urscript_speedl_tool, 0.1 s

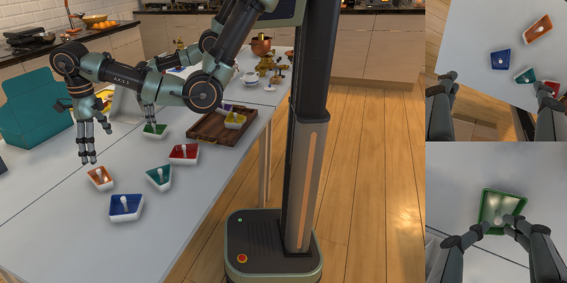R -327 604 1200, 0 100 0, 9 0 -100, 23, tips 0 -20 145, 12 19 147, -12 21 146. L -344 401 670, 0 100 0, 4 0 100, 126, tips 0 75 145, 12 -74 147, -12 -74 147. Base. Camera 686, -4 53 85, 100 7 0

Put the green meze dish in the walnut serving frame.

speedl(in_tool([0.002, 0.000, 0.061, 0.00, 0.00, 0.00]), a=5) # right
rq_move(232) # right
set_thumb([0.000, 0.000, 0.000]) # right
set_index([0.000, 0.032, -0.001]) # right
set_middle([0.000, 0.023, 0.000]) # right
speedl(in_tool([0.000, 0.000, 0.000, 0.00, 0.00, 0.00]), a=5) # left
rq_move(0) # left
set_thumb([0.000, 0.000, 0.000]) # left
set_index([0.000, 0.000, 0.000]) # left
set_middle([0.000, 0.000, 0.000]) # left
set_base([0.000, 0.000, 0.00])
